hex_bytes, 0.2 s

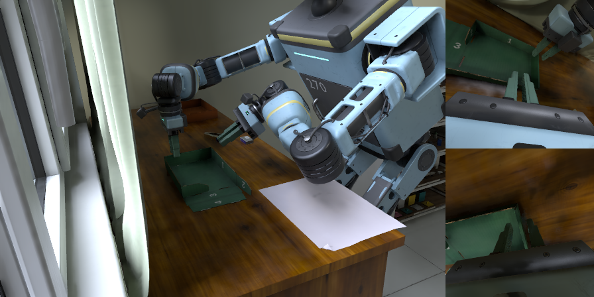R -177 441 1068, 0 100 0, -34 0 94, 30. L -25 400 1030, -82 56 -8, -28 -28 92, 10. Base. Camera 492, -2 38 92, 100 6 0

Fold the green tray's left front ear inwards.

7FF80374B800800800BB07FE72378E75E6C69E4D67800800800
